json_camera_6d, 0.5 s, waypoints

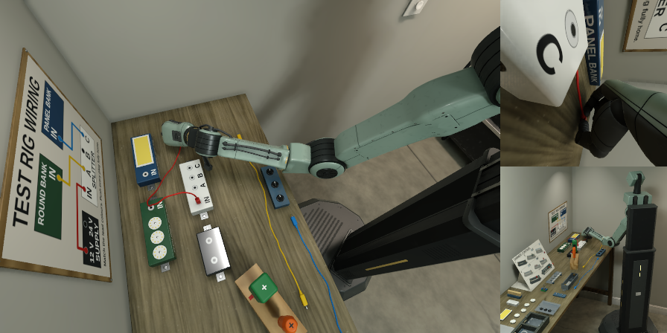R -256 -133 896, -6 -37 93, -100 1 -6, 0, tips 22 42 128, 25 68 131, 8 52 82, -13 49 74. Base. Camera 738, 5 -49 -87
{"arm": {"position": [-0.256, -0.133, 0.896], "rotation": [-0.013, 0.929, 0.370, -0.998, 0.009, -0.057], "gripper": 0.000, "thumb": [0.022, 0.042, 0.128], "index": [0.025, 0.068, 0.131], "middle": [0.008, 0.052, 0.082], "ring": [-0.013, 0.049, 0.074]}, "base": [0.000, 0.000, 0.000]}

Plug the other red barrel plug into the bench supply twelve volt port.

{"arm": {"position": [-0.241, -0.108, 0.804], "rotation": [0.087, 0.989, 0.119, -0.996, 0.088, 0.000], "gripper": 0.000, "thumb": [0.024, 0.055, 0.121], "index": [0.028, 0.054, 0.123], "middle": [0.008, 0.053, 0.077], "ring": [-0.013, 0.050, 0.069]}, "base": [0.000, 0.000, 0.000]}
